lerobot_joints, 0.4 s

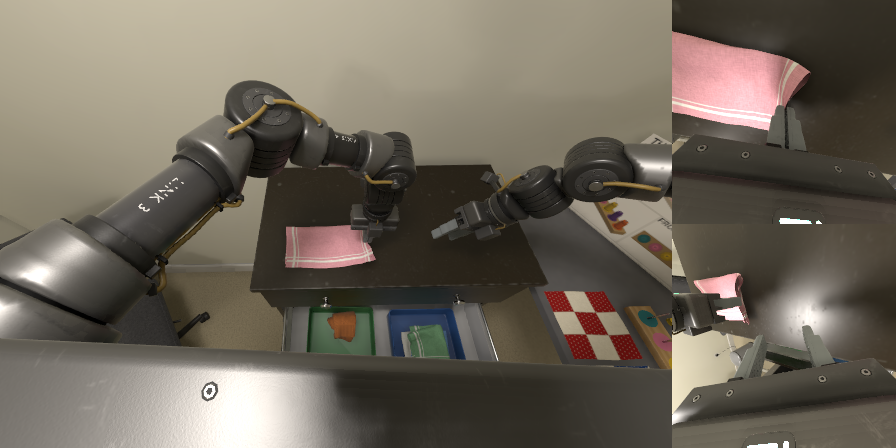R joints 95 57 -119 118 -39 3 -45, 451 -251 512, 7 49 -87, 23 -85 -46, 51. L joints 86 -17 -117 68 -68 6 -1, 478 -70 435, -1 6 -100, 4 -100 -6, 2. Torso joints 932. Base. Camera 120 2 1051, 54 2 -84, 4 -100 0
{"right_j1.pos": 94.9, "right_j2.pos": 56.5, "right_j3.pos": -119.3, "right_j4.pos": 117.6, "right_j5.pos": -38.9, "right_j6.pos": 3.3, "right_j7.pos": -45.4, "right_grip.pos": 46, "left_j1.pos": 86.3, "left_j2.pos": -17.1, "left_j3.pos": -117.0, "left_j4.pos": 68.3, "left_j5.pos": -67.7, "left_j6.pos": 6.3, "left_j7.pos": -0.6, "left_grip.pos": 2, "t1.pos": 931.6, "forward.pos": 0.0, "left.pos": 0.0, "turn_left.pos": 0.0}

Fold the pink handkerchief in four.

{"right_j1.pos": 94.9, "right_j2.pos": 56.6, "right_j3.pos": -119.4, "right_j4.pos": 117.6, "right_j5.pos": -38.9, "right_j6.pos": 3.3, "right_j7.pos": -45.4, "right_grip.pos": 46, "left_j1.pos": 88.5, "left_j2.pos": -6.6, "left_j3.pos": -111.8, "left_j4.pos": 83.1, "left_j5.pos": -64.5, "left_j6.pos": 0.9, "left_j7.pos": 3.3, "left_grip.pos": 1, "t1.pos": 931.6, "forward.pos": 0.1, "left.pos": 0.0, "turn_left.pos": 0.0}
